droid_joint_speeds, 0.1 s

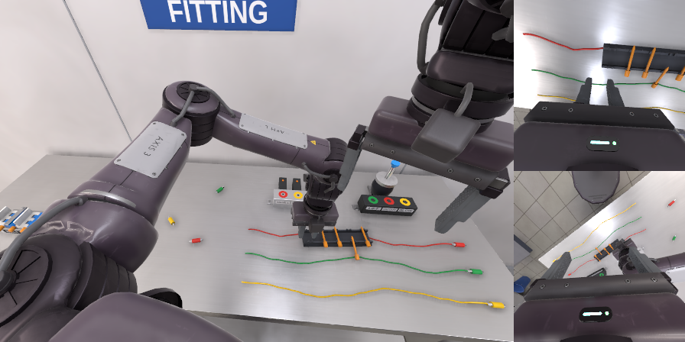R joints 146 11 -101 97 -84 54 173, 375 9 443, 0 0 -100, 0 100 0, 110. L joints 96 27 -112 93 -71 4 10, 488 121 94, -1 1 -100, 57 -82 -2, 27. Torso joints 853. Base. Camera 125 48 669, 60 41 -69, 57 -82 0

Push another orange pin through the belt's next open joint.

[0.01, -0.01, 0.00, -0.01, -0.01, 0.01, -0.01, 0.00, -0.18, -0.67, 0.02, -0.83, 0.03, 0.14, -0.11, 0.75, -0.002, 0.000, 0.000, 0.00]
